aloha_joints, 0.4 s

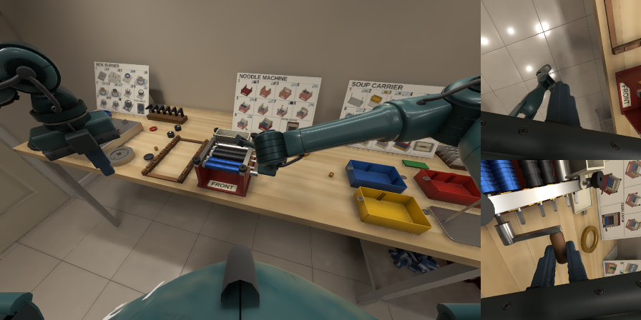R joints 102 25 -111 115 -130 84 22, 510 -97 140, 68 -17 -71, 69 -19 70, 17. L joints 115 70 -99 118 -75 100 -89, 375 308 223, 0 0 -100, 68 -73 0, 0. Torso joints 433. Base. Head 0 42. Camera 113 0 488, 74 0 -67, 0 -100 0
[2.007, 1.225, -1.720, 2.051, -1.317, 1.738, -1.552, 0.00, 1.786, 0.440, -1.935, 2.005, -2.267, 1.472, 0.379, 0.15, 0.433, 0.000, 0.000, 0.000, -0.001, 0.733]

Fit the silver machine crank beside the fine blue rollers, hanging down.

[2.007, 1.226, -1.720, 2.052, -1.318, 1.738, -1.552, 0.00, 1.759, 0.466, -1.850, 1.833, -1.982, 1.368, 0.138, 0.00, 0.433, 0.000, 0.000, 0.000, -0.001, 0.733]
